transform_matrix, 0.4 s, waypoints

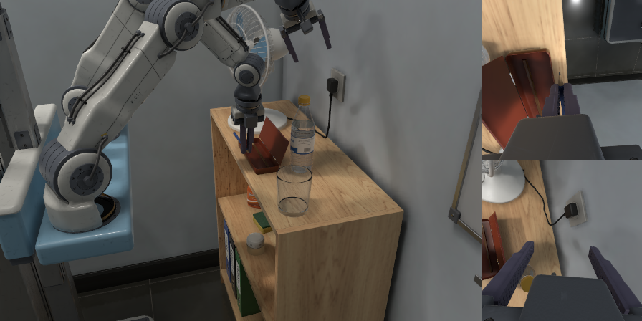R 866 128 1199, 45 37 -81, 89 -26 38, 80. L 679 109 946, 0 21 -98, -100 -2 0, 6. Camera 421 -946 1497, 20 86 -48, 97 -24 -3
right matrix: 0.072 0.888 0.454 0.866 0.893 -0.259 0.367 0.128 0.443 0.379 -0.812 1.199; gripper: 0.080
left matrix: 0.018 -1.000 -0.002 0.679 -0.978 -0.018 0.207 0.109 -0.207 -0.001 -0.978 0.946; gripper: 0.006

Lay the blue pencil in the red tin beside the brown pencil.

left matrix: 0.018 -1.000 -0.003 0.717 -0.978 -0.018 0.207 0.108 -0.207 -0.001 -0.978 0.914; gripper: 0.000
